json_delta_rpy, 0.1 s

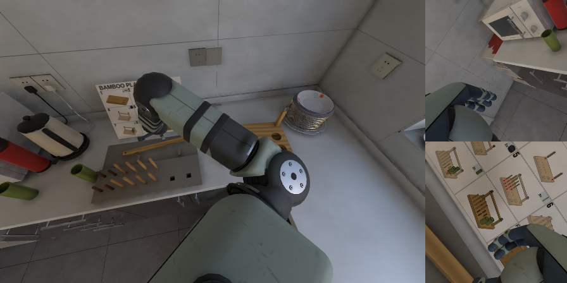R 600 -209 884, -1 0 -100, 88 -48 -1, 38, tips 13 14 105, 20 65 106, 5 64 105, -8 34 55. L 415 452 1155, 0 0 -100, -82 -57 0, 81, tips 13 10 103, 18 -89 104, 3 -89 105, -11 -90 102. Base. Head -48 56. Camera 101 -52 1501, 37 -41 -83, -74 -67 0

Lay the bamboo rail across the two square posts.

{"right": {"position": {"x": 5.7, "y": 12.8, "z": -7.2}, "grip": 0.46}, "left": {"position": {"x": 0.3, "y": 0.3, "z": -0.2}}}
